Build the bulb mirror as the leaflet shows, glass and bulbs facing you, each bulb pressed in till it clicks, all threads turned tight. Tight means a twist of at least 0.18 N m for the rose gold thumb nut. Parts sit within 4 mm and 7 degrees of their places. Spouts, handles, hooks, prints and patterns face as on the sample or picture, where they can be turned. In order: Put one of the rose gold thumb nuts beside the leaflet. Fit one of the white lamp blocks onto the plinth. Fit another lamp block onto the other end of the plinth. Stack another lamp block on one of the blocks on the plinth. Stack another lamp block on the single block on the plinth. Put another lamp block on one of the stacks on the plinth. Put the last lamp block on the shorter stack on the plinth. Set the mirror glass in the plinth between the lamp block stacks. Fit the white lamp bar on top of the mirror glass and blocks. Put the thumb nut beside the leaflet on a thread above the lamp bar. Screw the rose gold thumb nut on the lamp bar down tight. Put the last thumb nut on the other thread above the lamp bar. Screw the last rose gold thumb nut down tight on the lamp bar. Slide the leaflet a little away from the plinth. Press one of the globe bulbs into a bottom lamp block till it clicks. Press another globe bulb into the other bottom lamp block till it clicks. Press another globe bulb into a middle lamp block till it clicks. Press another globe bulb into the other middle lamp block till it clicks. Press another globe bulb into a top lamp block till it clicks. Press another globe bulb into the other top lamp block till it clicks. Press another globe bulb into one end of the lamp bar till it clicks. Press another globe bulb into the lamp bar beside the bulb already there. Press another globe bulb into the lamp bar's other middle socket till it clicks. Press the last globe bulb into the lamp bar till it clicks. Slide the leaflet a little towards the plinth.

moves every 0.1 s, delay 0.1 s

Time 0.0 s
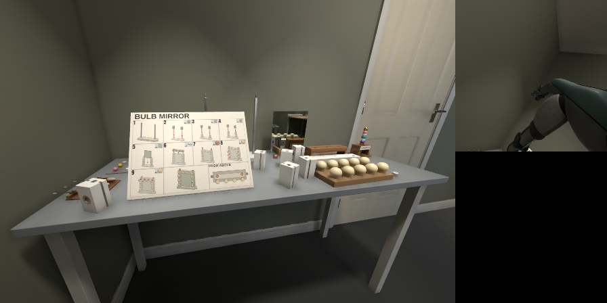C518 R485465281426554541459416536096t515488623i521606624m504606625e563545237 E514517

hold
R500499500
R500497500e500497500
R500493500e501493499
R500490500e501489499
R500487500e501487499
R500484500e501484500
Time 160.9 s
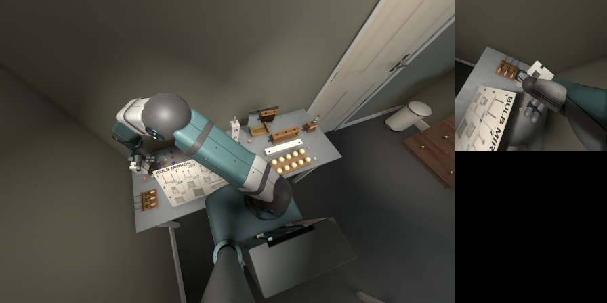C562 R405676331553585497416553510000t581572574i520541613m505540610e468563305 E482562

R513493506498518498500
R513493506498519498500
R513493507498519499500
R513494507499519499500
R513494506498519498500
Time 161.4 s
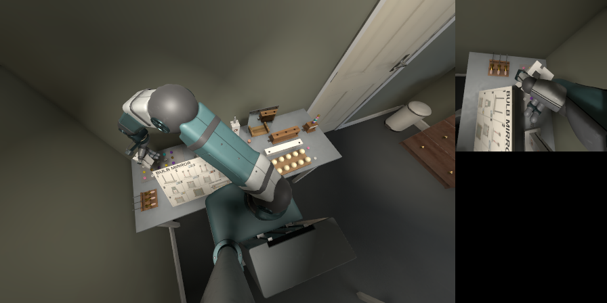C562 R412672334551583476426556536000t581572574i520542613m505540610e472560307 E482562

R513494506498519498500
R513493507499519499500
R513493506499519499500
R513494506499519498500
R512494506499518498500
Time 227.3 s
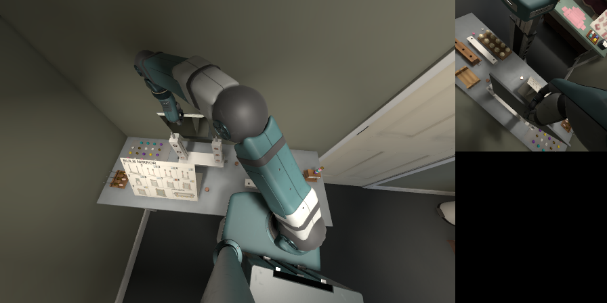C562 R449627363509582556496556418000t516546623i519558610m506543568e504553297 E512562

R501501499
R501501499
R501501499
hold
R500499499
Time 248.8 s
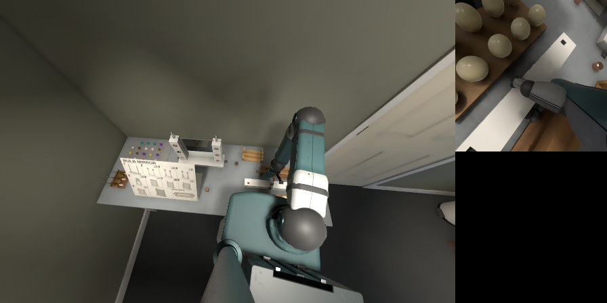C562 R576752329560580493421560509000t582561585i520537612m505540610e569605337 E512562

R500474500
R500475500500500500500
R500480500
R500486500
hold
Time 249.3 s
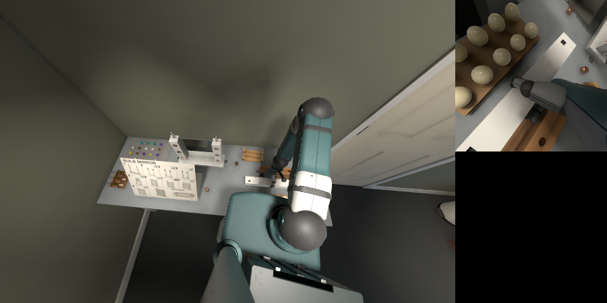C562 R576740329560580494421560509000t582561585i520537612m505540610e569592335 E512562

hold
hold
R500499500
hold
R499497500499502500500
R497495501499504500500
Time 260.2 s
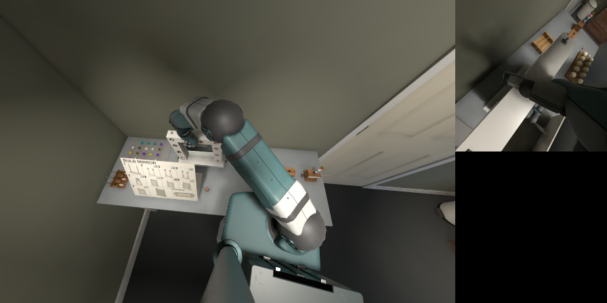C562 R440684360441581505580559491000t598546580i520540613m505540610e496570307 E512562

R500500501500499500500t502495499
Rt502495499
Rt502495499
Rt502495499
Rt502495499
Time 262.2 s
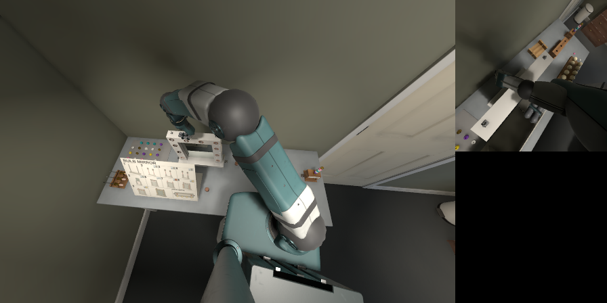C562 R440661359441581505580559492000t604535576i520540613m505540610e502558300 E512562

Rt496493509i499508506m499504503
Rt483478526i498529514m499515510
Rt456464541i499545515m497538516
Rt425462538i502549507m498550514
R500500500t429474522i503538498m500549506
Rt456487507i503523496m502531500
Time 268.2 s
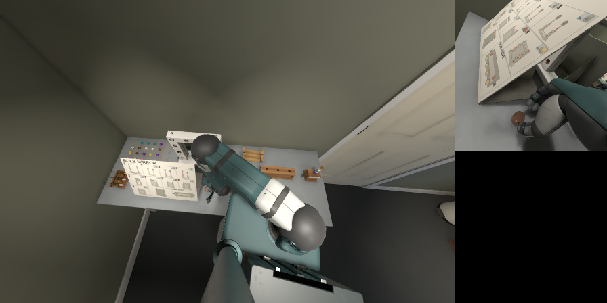C562 R465746315488599490437500578037t515521624i521573625m504573626e482607309 E512562

R498514497
R500512499
R500509500
R500507500
hold
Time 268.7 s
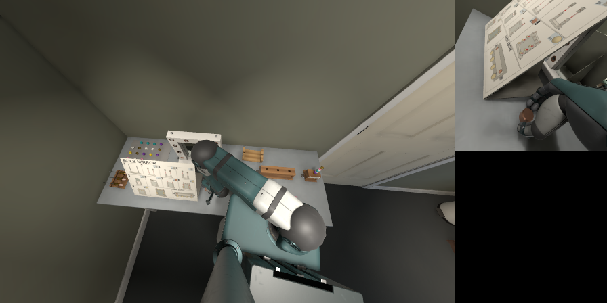C562 R464753314488599490436500577037t515521624i521573625m504573626e481614308 E512562

R500501500
R500500500
hold
Rt500505500i500495500m500495500
hold
Rt500505500i500495500m500494500
Rt500504500i500495500m500494500
Rt500504500i500495500m500494500
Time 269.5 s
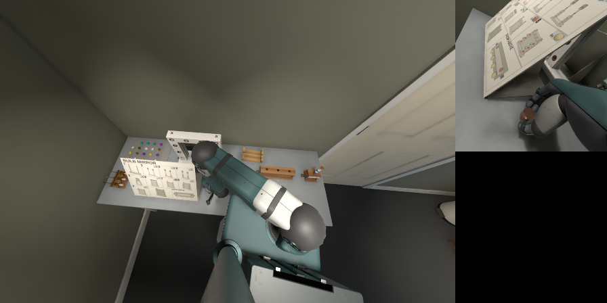C562 R464753314488599490436500577028t515525624i521568625m504568626e481615308 E512562

Rt500504500i500495500m500494500
Rt500499500i500495500m500500499
Rt500505499i500497499m500498499
Rt501513497i500494498m500496498
Rt502521494i499490496m500493498
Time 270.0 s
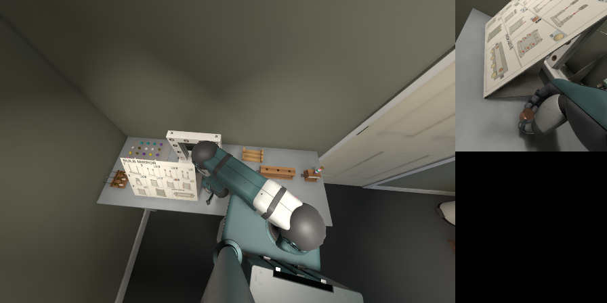C562 R464753314488599490436500577023t515526625i521563626m504564625e481615308 E512562

Rt502520494i499489496
Rt502520494i499487496m500492497
hold
hold
hold
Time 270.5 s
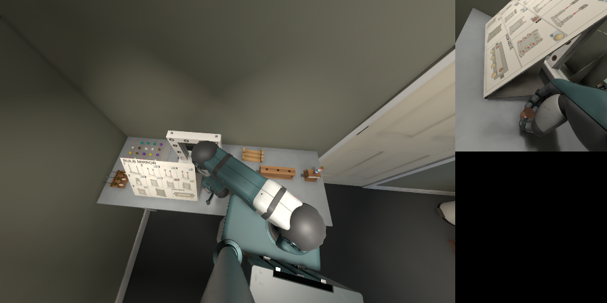C562 R464753314488599490436500577019t515529624i521563625m504562625e481615308 E512562

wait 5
R500497500
R500493500
R500486500
R500481500
R500479500
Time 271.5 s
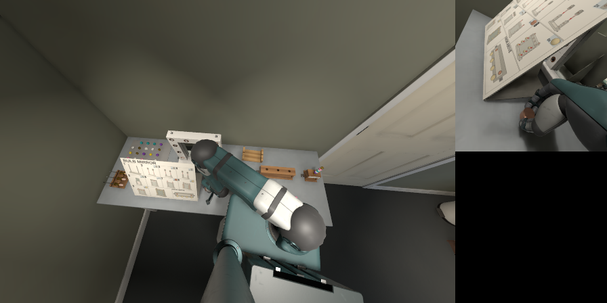C562 R464750314488599490436500577019t515528624i521563625m504562625e481612308 E512562

R501480500
R501485500
R500490499
hold
hold
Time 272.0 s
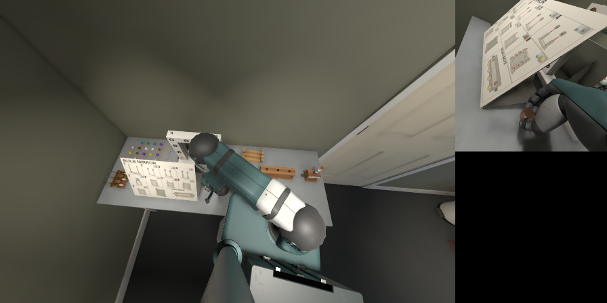C562 R464741314488599490436500577019t515528624i521563625m504562625e481603307 E512562

R500500500
hold
R500499501
R501495502500501500500
R502490504
R504482508500503500500
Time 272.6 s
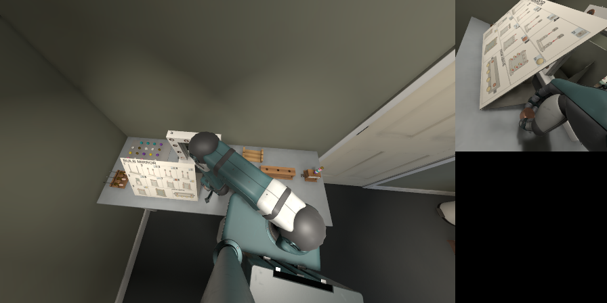C562 R464740314488599490437500577019t515528624i521563625m504562625e482602307 E512562

R506473511500504500500
R507463515500504500500
R508456518500505499500t501519494
R508452519500505499500
R508450519500505500500
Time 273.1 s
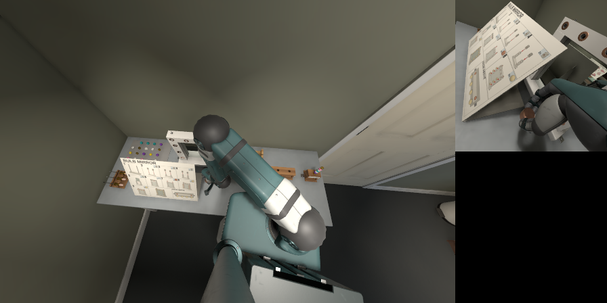C562 R468721321487599491443500582019t515528624i521563625m504562625e488585309 E512562

R508450519500505500500
R509450520500505499500
R509450520501504499500
R508450521501504500500
R508451522501505500500
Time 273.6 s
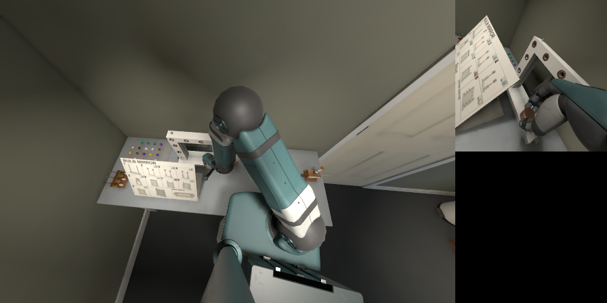C562 R472694332487599493450500587019t515528624i521563625m504562625e504558303 E512562

R509452523500505500500
R511455528500506500500
R512458532500507500500
R512464537500508500500
R512470542500508500500
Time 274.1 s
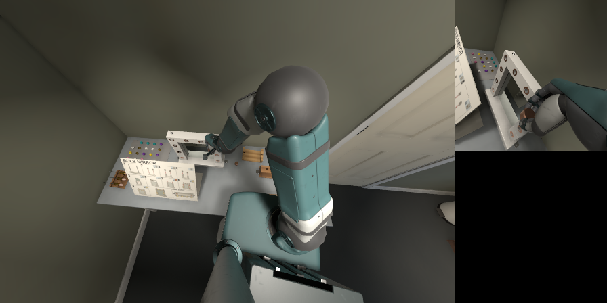C562 R477668349486599495462499592019t515529624i521563625m504562625e523540291 E512562

R513477545500508500500
R513484542500508500500
R510493531500506500500
R507501519500504500500
R503507508
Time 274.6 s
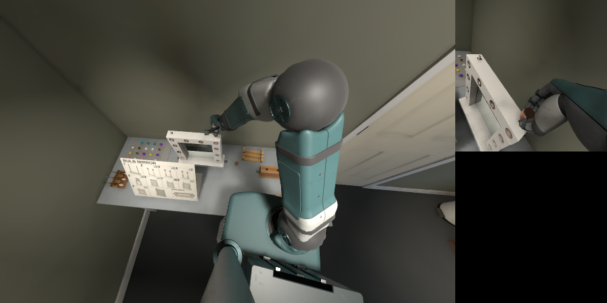C562 R482662366485599495472500596019t515529624i521563625m504562625e527540293 E512562

R502509503
R501507500
hold
hold
hold
hold
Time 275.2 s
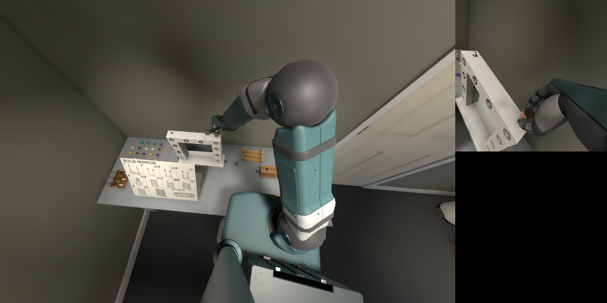C562 R482664367485599496473500596019t515529624i521563625m504562625e526542297 E512562

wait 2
R501503500
R501506500
R500508501
R500508500
R500506500
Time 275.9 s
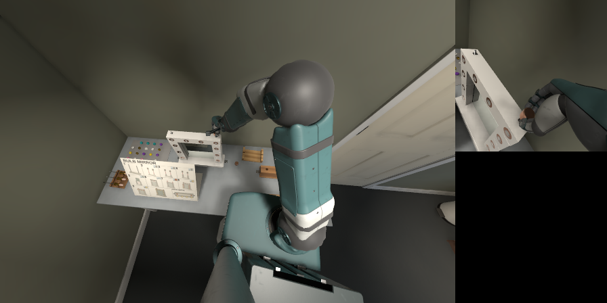C562 R483667367485599496473500596019t515529624i521563625m504562625e525543298 E512562

R501504500
R501503500
R500503500
hold
R500501500t500516495i499489496m501494497
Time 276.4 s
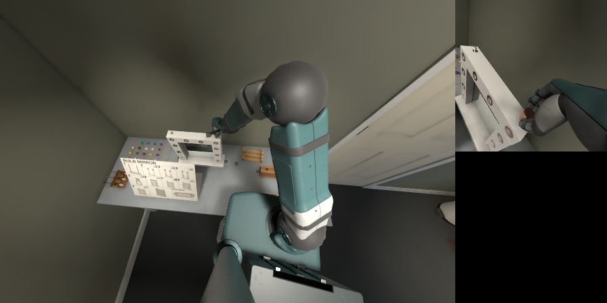C562 R483669368485599496473500596019t515529624i521563625m504562625e524545300 E512562

Rm501494498
hold
Rt501517495i500490497
R500501500
R500502500
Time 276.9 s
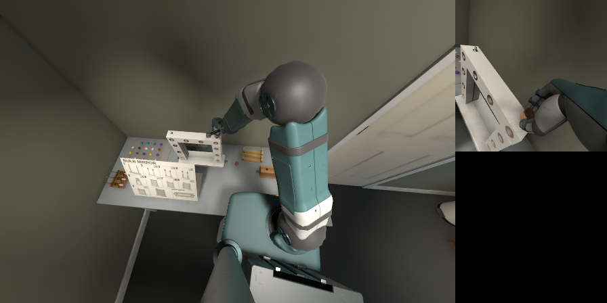C562 R483669367485599496473500596020t514528624i521563625m504563625e524545300 E512562

R500503500t502518495i499489497
hold
R500501500t502519494i499488496m500493497
Rt502520494
hold
hold
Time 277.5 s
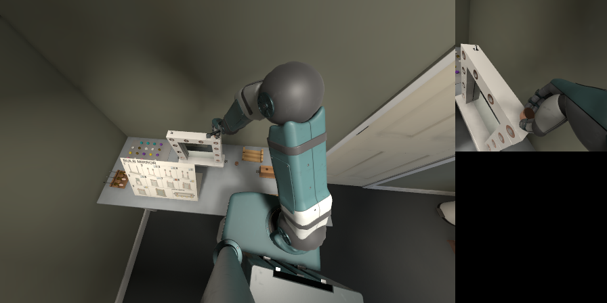C562 R483670367485599496473500596019t514528624i521563625m504562625e524545300 E512562

R501500500499506504500t504529489i499483493m501490496
R502501500498511508500t504532487i499481492m501489495
R503501500498513510500t505533487i499480492m501488495
R502501500499513510500
R502502500499512511500m500488495
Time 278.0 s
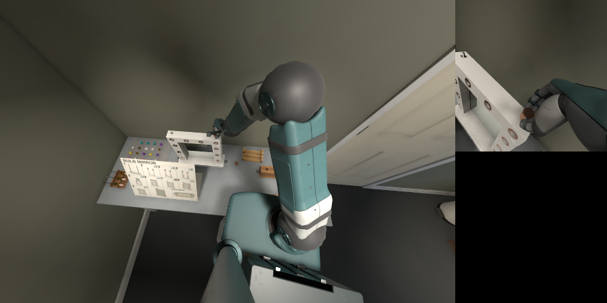C562 R483670367473596497488500599019t513528624i522562625m505562625e524545301 E512562

R502502499499511510500
R501502499499507507500
hold
hold
R500501500500500500500t505525491i498485494m500491496
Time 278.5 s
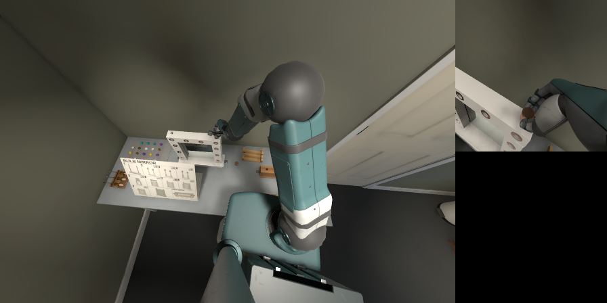C562 R483670367462592500501500600019t513529624i522562625m505562625e525546301 E512562

Rt501509498i499495498m500497499
Rt500499500i500501500m500501500
Rt499497500i501503500m500504501
R499501500t499495500i501505500m500506501
Rt500494500i500508500m500509500
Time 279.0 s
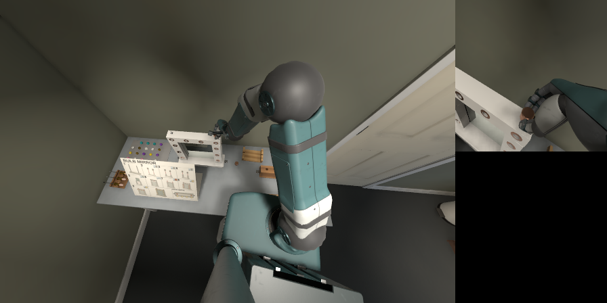C562 R483671367462592500501500600025t514525624i523566625m504565625e525546301 E512562

Rt501496500i499506500m500506500
Rt501498500
Rt501500500
Ri499500500
R500500500500499499500
R499500500500495495500
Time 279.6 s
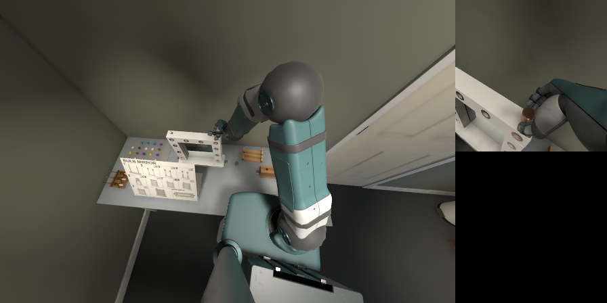C562 R483671367462592500501500600035t515522624i521571625m504571625e525546301 E512562

R498499500500490491500
R498498500501487489500
R498498500502487489500
R498499500502487490500
R498499500502486490500
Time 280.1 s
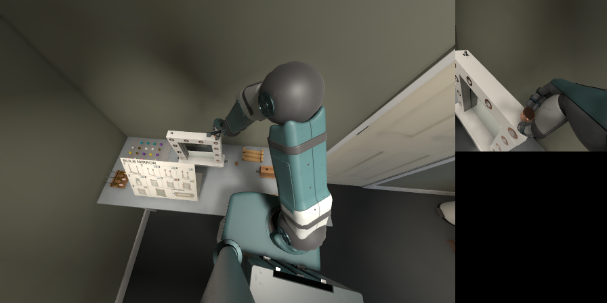C562 R483671367478597496481500598035t515522624i521571625m504571625e524545301 E512562

R498498500502486490500
R498498499503486490500
R498499499504486491500
R498499499504487492500
R496500501502492495500
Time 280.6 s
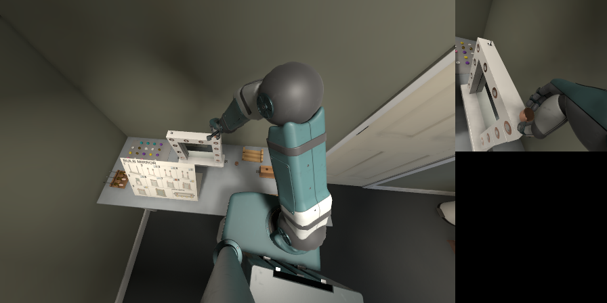C562 R482670367497600498457500590035t515522624i521571625m504571625e524545300 E512562

R493500502501496498500
R487500498500497500500
R482500493500496500500
R487500493
hold
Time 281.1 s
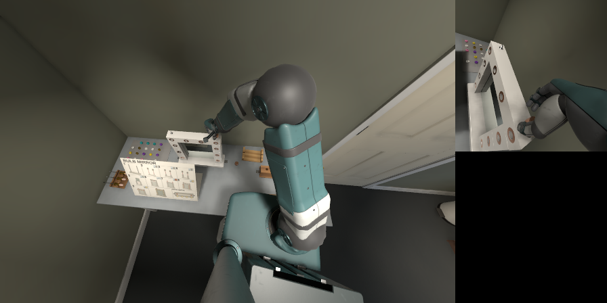C562 R477670366500600500448500586035t515522624i521571625m504571625e521546300 E512562

hold
hold
R500500497500500500500t500505500i500495500m500495500
R502500494
R505500493t500505500i500495500m500495500
